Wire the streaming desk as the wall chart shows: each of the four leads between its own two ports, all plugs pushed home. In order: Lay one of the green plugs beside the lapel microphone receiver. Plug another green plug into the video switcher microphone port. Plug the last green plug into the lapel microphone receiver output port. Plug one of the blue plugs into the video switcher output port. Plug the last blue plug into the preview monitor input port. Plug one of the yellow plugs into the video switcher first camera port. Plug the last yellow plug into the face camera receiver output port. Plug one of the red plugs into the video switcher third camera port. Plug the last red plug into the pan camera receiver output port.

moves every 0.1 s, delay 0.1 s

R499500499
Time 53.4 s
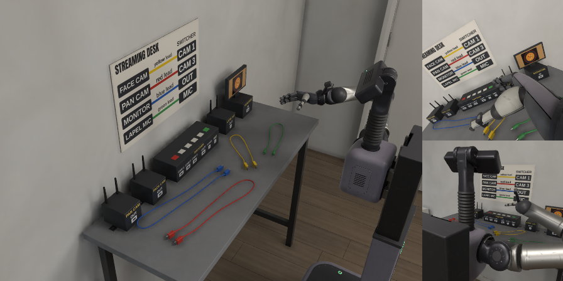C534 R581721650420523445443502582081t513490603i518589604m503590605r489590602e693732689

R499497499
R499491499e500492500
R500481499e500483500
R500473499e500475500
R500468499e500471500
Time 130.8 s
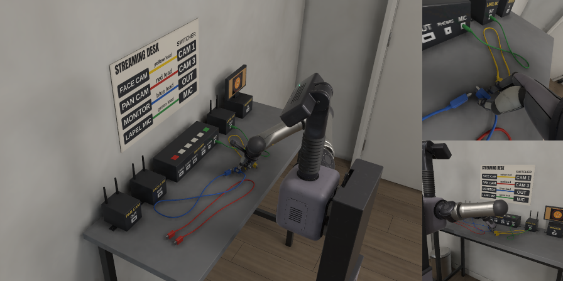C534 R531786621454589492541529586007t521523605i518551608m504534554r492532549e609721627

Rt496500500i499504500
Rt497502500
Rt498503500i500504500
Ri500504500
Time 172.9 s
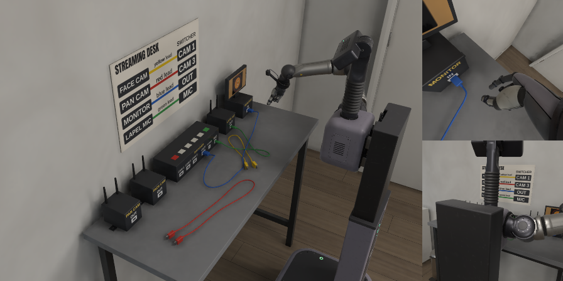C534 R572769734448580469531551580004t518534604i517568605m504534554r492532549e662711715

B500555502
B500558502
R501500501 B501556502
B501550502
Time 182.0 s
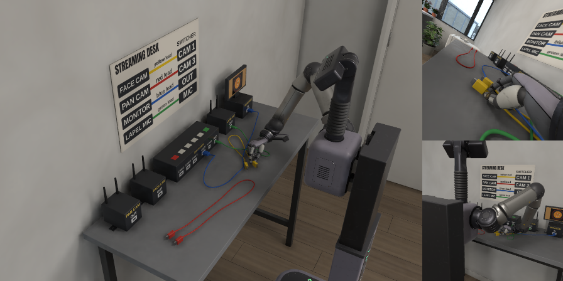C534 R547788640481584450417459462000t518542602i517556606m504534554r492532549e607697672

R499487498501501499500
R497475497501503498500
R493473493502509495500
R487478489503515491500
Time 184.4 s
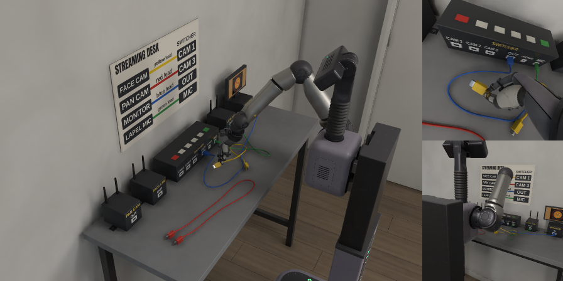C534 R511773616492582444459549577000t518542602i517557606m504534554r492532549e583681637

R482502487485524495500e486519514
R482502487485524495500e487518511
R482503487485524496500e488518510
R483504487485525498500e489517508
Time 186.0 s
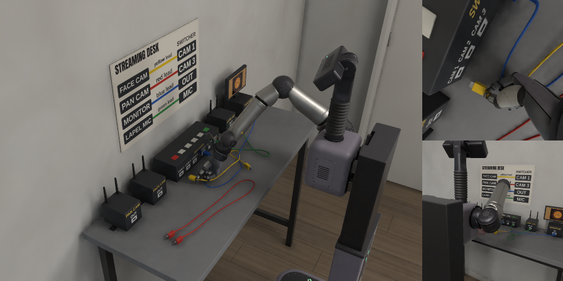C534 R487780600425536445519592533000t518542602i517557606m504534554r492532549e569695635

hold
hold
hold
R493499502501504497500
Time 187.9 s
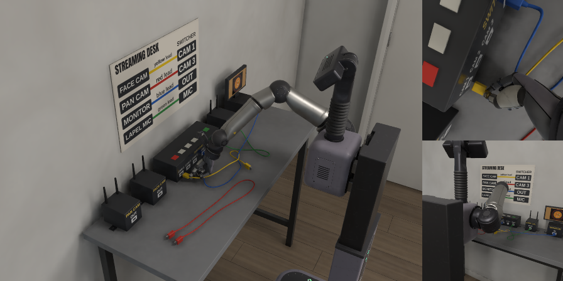C534 R480780604422543455529589534000t518542602i517557606m504534554r492532549e566699633

R495499503
R494499503
R493499504
R492500504
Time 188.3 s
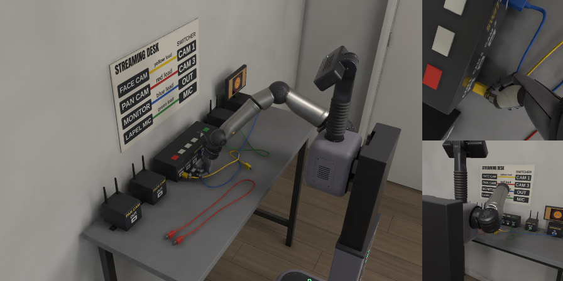C534 R479780604422543455530589533000t517543601i517557606m504534554r492532549e566701635

R491500505
R491499505t503499499
R490499506t506498499
Rt506497499
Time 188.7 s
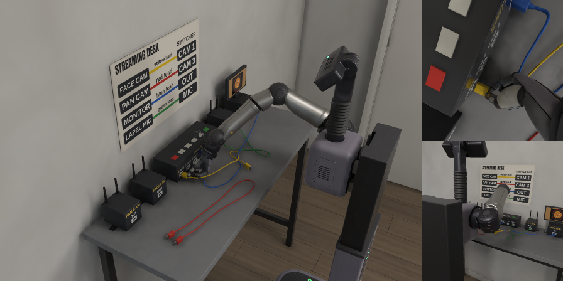C534 R477781605422543455530589533000t516543601i516558606m504534554r492532549e565703636

Rt505499499
R496499502t505501499
R499499501t504504500
R501499500
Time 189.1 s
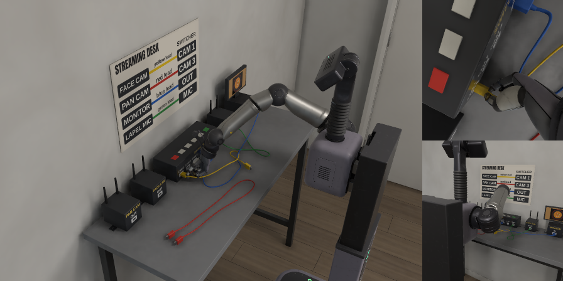C534 R477781606422543455530589533000t518540601i516556606m504534554r492532549e565703636

R502499499
R502499499
R501499499t501502499
Rt501503499
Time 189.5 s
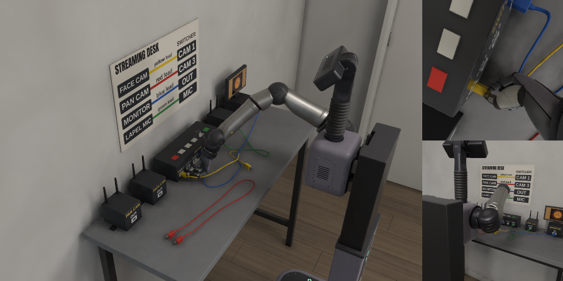C534 R477780605421543455530589533000t518541601i517556606m504534554r492532549e565702635

Rt501504498
hold
Rt503495502i500506500
Rt502488504
Rt502483505i499506500
Ri500507500
Rt498499500
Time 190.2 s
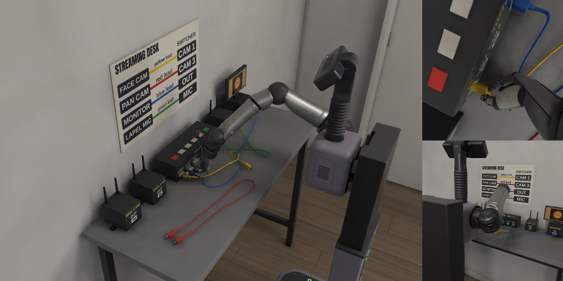C534 R477780605421543455530590533004t520531605i517562606m504534554r492532549e565702635

Rt498506498i501504499
Rt498507498
Rt499505499
hold
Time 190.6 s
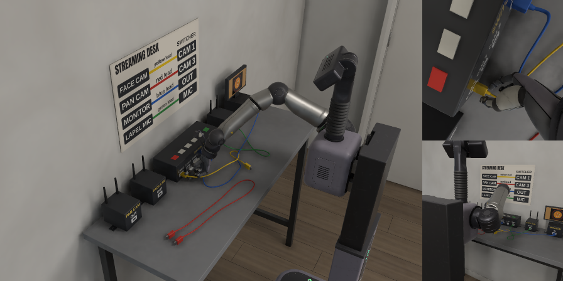C534 R477780605421543455530589533007t519531605i518567605m504534554r492532549e565702635

hold
R508495503
R516490507502499499500
R523485507508497495500
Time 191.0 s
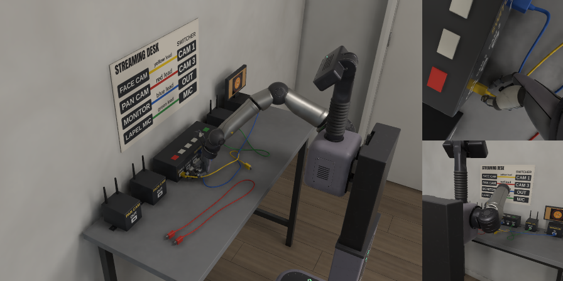C534 R478780606421543455530589533004t518534604i518568605m504534554r492532549e566701636

R527481502516493491500
R528479497522490488500
R528478493526488485500
R528478492528487484500
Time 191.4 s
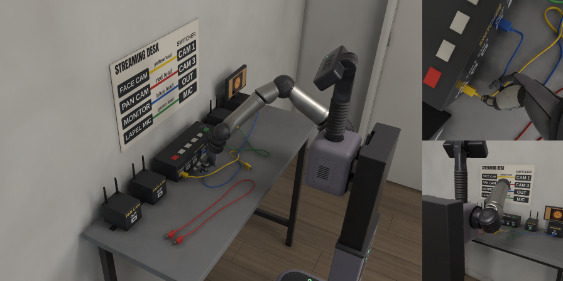C534 R486775607429556458534580548004t518534604i518568605m504534554r492532549e570693634

R526479492527487484500
R518485494519491489500e502493484
R509492496510495494500
hold
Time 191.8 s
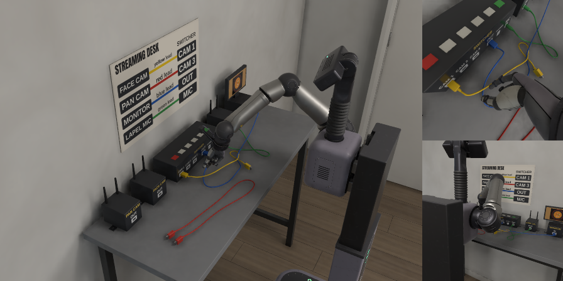C534 R496769605446578469537555575004t518534604i518568605m504534554r492532549e572687625

hold
hold
B500501500
B499510500
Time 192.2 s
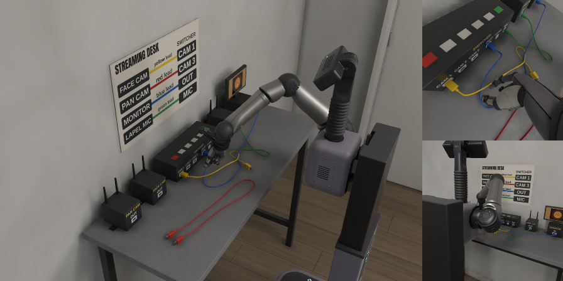C534 R496768605448580471537552577004t518534604i518568605m504534554r492532549e572688625

B499523501
B498533501
B498532501
R500500498 B499520500
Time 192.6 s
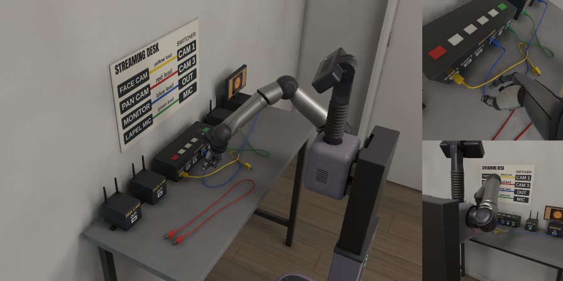C534 R491768595448580471537552577004t518534604i518568605m504534554r492532549e566688614

hold
hold
hold
hold
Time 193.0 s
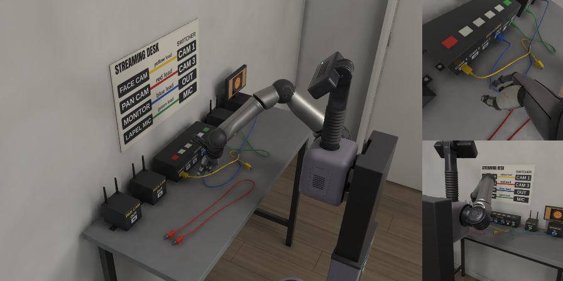C534 R490768593448580471537552577004t518534604i518568605m504534554r492532549e566687613

hold
hold
hold
R502499502501498500500
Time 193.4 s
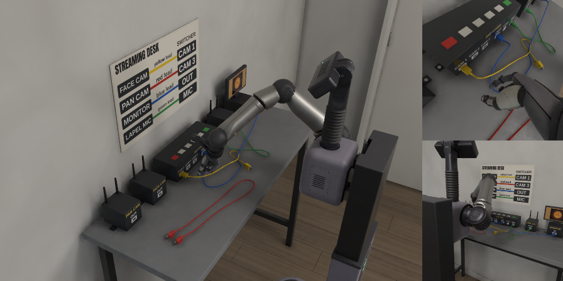C534 R490768593448580471537552577004t518534604i518568605m504534554r492532549e566688613

R507497506504489500500
R513495513508478499500
R518493518511470499500
R520493520512467498500
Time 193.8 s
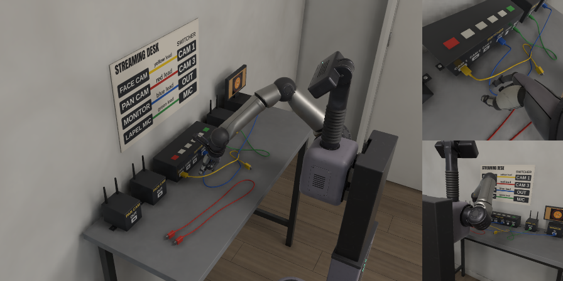C534 R492768595452582468528549583004t518534604i518568605m504534554r492532549e568686615

R520493519512466499500
R519494519512466500500e523487519
R519496519512466501500e524487518
R520497519512466502500e525488518
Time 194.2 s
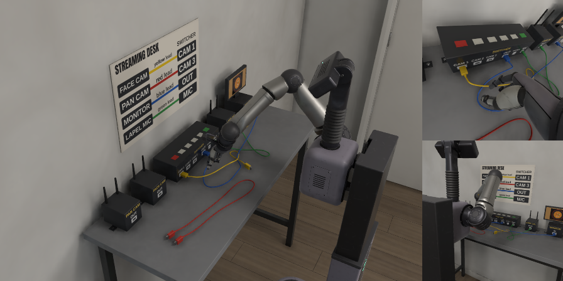C534 R499766602467587464492535593004t518534604i518568605m504534554r492532549e575681622

R521499518511467504500
R521500518511467505500
R520501518510467506500
R520502518509466507500
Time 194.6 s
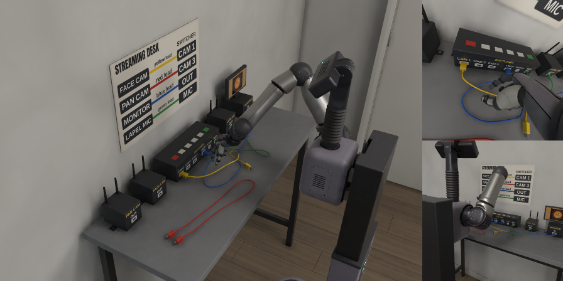C534 R507765609478591465453521586004t518534604i518568605m504534554r492532549e584677628

R520503518508466508500
R521504518507467509500
R522506518507467510500
R522506518506466511500
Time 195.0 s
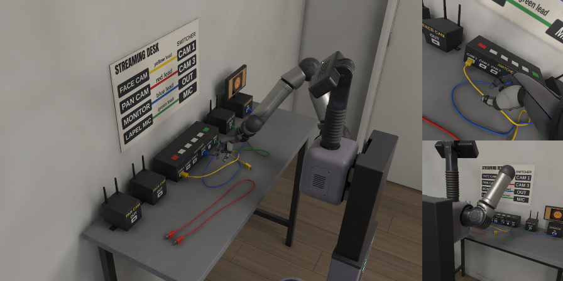C534 R514766615483593467421507561004t518534604i518568605m504534554r492532549e594677638

R521507519504466511500
R521507519503466511500
R521509519502467511500
R520510519501467512500
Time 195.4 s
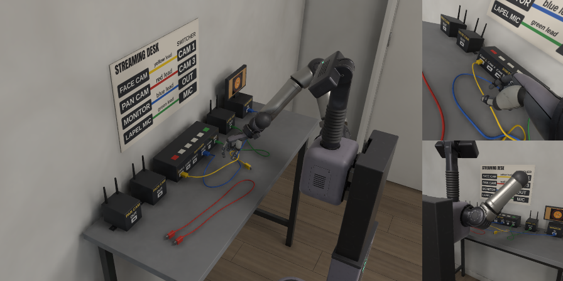C534 R522769622484593466403493524004t518534604i518568605m504534554r492532549e607685652

R520512519499467512500
R520513520497466511500e513526519
R520514520496466511500e505525516
R520515520495466511500
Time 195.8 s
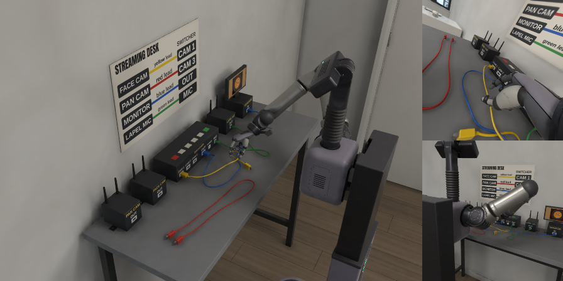C534 R529773629486590459404478484004t518534604i518568605m504534554r492532549e615695661

R520516519495466511500
R520515518495468510500
R514510512497478507500
R507505506498489503500
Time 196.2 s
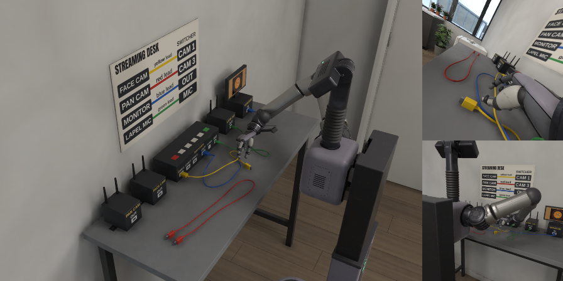C534 R536778636493586450422464449004t518534604i518568605m504534554r492532549e614704667

hold
hold
R500499498
hold
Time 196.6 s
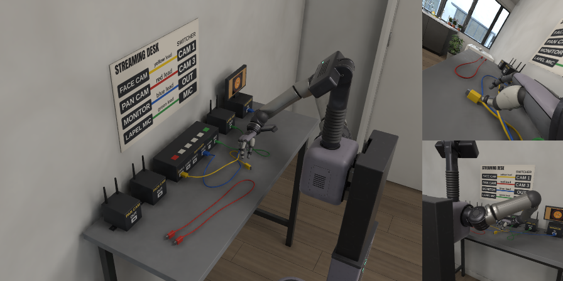C534 R538779637495585448428461442004t518534604i518568605m504534554r492532549e612707667

hold
hold
Rt501508497
hold
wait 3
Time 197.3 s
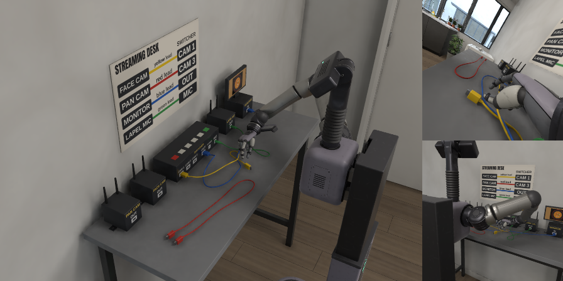C534 R538779637495585448428461442000t519542601i518568605m504534554r492532549e612707667

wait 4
Rt497487503i500494501
Rt498488502
Rt498488502i500494500
Rt499489501i500492499
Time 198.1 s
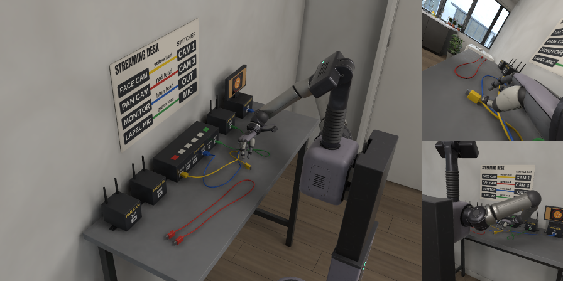C534 R538779637495585448428461443004t517532604i518563606m504534554r492532549e612707667

Rt499492501
hold
hold
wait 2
R499499495505500495500
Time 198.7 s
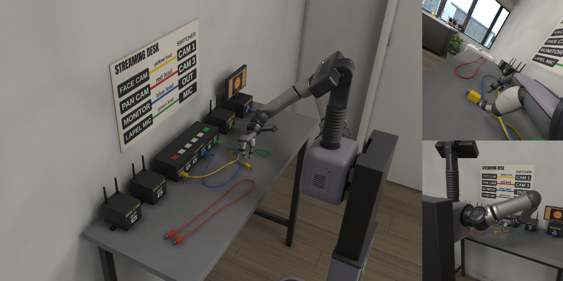C534 R538779637495585448428461443009t516523605i518556605m504534554r492532549e612707667

R498500490509499489500
R497500487513499485500
R497501487513500484500
R497501487513500484500
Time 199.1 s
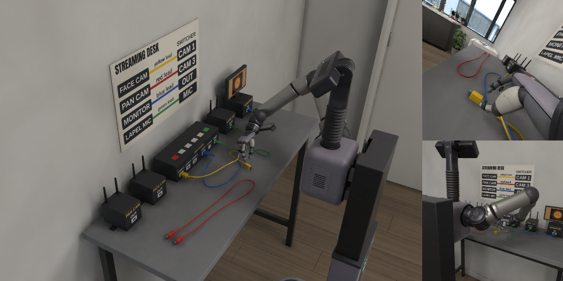C534 R538780635505589455425474439009t516523605i518556605m504534554r492532549e608701664

R498502488512500485500
R498506491510499489500
R499510493506499493500
R500513496
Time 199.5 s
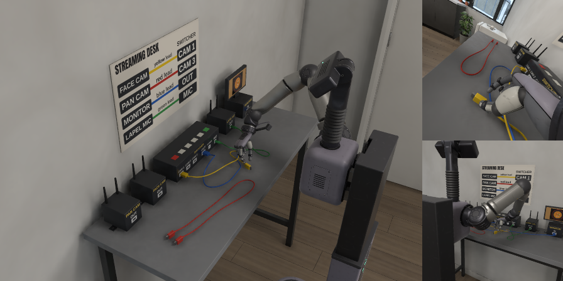C534 R538781632522593470423498437009t516523605i518556605m504534554r492532549e597692655

R500513498501500499500
R500510499
R500505499
hold
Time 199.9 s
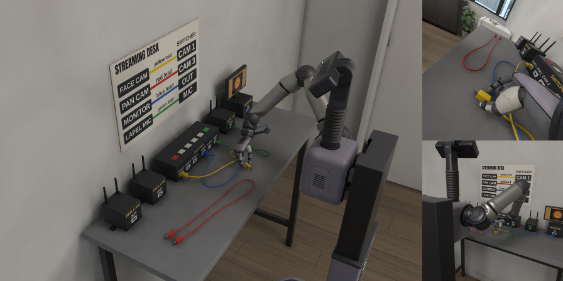C534 R538786631524593471423500436009t516523605i518556605m504534554r492532549e595694656

hold
Rt500506500i500496500
Rt500509500
Ri500496500
Ri500496500
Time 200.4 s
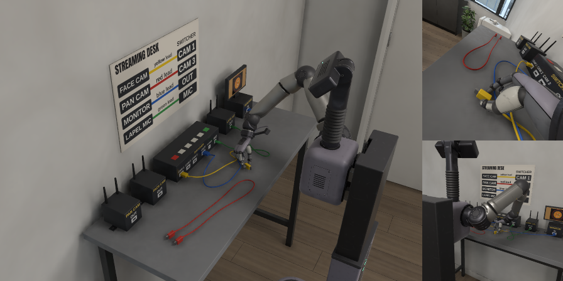C534 R538786631524593471423500436004t516527605i518553605m504534554r492532549e595694656

Ri500496500
Rt499504499i500496500
Rt499506499i500496500
Rt499508498i500496500
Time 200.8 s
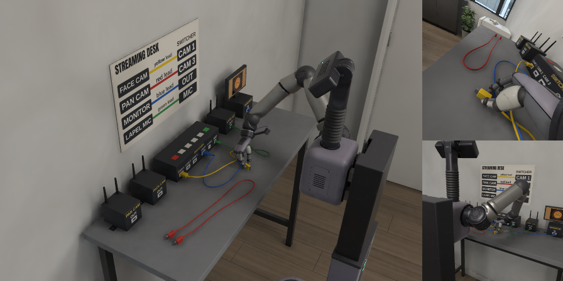C534 R538786631524593471423500436000t516530605i518551606m504534554r492532549e595694656

Rt500509497i501495499
Rt500507497i500493498
hold
hold
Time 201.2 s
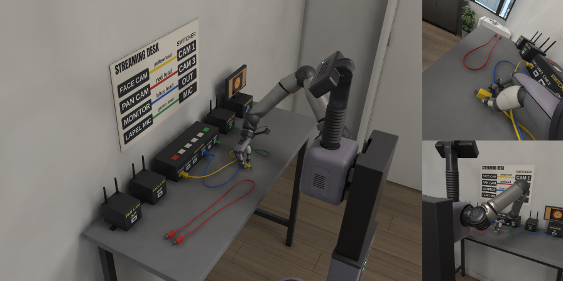C534 R538786631524593471423500436000t515532605i519552607m504534554r492532549e595694656

hold
R506495497
R511493495
R513496494
